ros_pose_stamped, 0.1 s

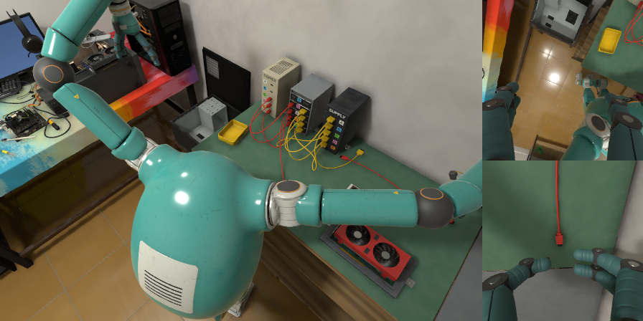R 390 -747 879, -4 -11 -99, 94 -34 0, 30, tips 0 -24 129, 12 23 131, -12 23 131. L 329 388 1221, 0 0 -100, 0 -100 0, 126, tips 0 75 145, 12 -74 147, -12 -74 147. Base. Camera -291 -296 1722, 55 28 -79, 41 -91 -4
right_pose: {position: {x: 0.3896, y: -0.7474, z: 0.8788}, orientation: {x: 0.819, y: 0.571, z: -0.048, w: 0.035}}
right_gripper: {position: 0.0296}
right_thumb: {thumb_x: 0.0000, thumb_y: -0.0239, thumb_z: 0.1291}
right_index: {index_x: 0.0115, index_y: 0.0229, index_z: 0.1307}
right_middle: {middle_x: -0.0115, middle_y: 0.0228, middle_z: 0.1305}
left_pose: {position: {x: 0.3292, y: 0.3879, z: 1.2211}, orientation: {x: -1.000, y: 0.000, z: 0.000, w: 0.001}}
left_gripper: {position: 0.1261}
left_thumb: {thumb_x: 0.0000, thumb_y: 0.0751, thumb_z: 0.1454}
left_index: {index_x: 0.0115, index_y: -0.0741, index_z: 0.1465}
left_middle: {middle_x: -0.0115, middle_y: -0.0741, middle_z: 0.1465}
base: {forward: 0.0000, left: 0.0000, turn_left: 0.000}

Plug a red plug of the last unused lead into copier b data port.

right_pose: {position: {x: 0.3905, y: -0.7455, z: 0.8669}, orientation: {x: 0.819, y: 0.571, z: -0.048, w: 0.036}}
right_gripper: {position: 0.0257}
right_thumb: {thumb_x: 0.0000, thumb_y: -0.0214, thumb_z: 0.1286}
right_index: {index_x: 0.0115, index_y: 0.0204, index_z: 0.1302}
right_middle: {middle_x: -0.0115, middle_y: 0.0208, middle_z: 0.1301}
left_pose: {position: {x: 0.3289, y: 0.3892, z: 1.2207}, orientation: {x: -1.000, y: 0.000, z: 0.000, w: 0.000}}
base: {forward: 0.0000, left: 0.0001, turn_left: 0.000}
